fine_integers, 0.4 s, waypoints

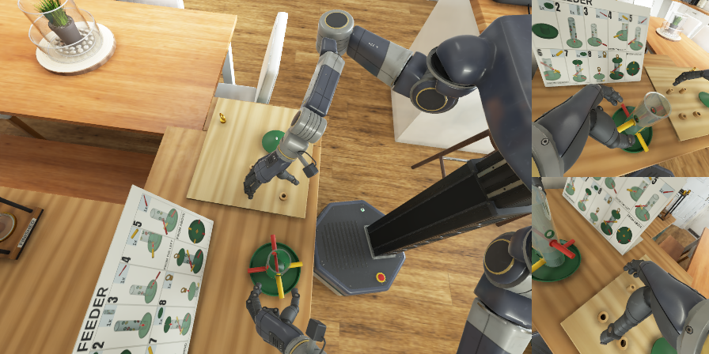R 490 -76 118, -14 19 -97, 98 15 -11, 96, tips 15 -25 116, 21 116 117, 4 117 119, -13 116 116, -28 113 96. L 515 200 151, -23 -67 -71, -97 17 16, 72, tips 15 -5 124, 23 -91 126, 6 -92 125, -10 -40 66, -21 -39 60. Base. Camera 560 207 829, -7 -42 -91, -99 10 3
49047,-7604,11806,-19035,-22010,-772,9600,1550,-2510,11612,2062,11631,11730,382,11706,11863,-1264,11612,11618,-2832,11326,9581,51497,20041,15132,16103,-17940,4786,7162,1519,-480,12446,2335,-9103,12574,628,-9181,12546,-979,-3994,6608,-2143,-3895,5963,0,0,0

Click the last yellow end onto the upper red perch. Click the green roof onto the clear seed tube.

46794,-19364,9538,-17532,-24705,-337,9600,1541,-1978,11790,2056,11333,11930,384,11430,12073,-1266,11557,11583,-2834,11322,9616,51989,18594,15934,12804,-17256,6768,7226,1494,-369,12426,2336,-9003,12574,629,-9067,12547,-978,-4075,6646,-2055,-3875,6001,-8,19,0
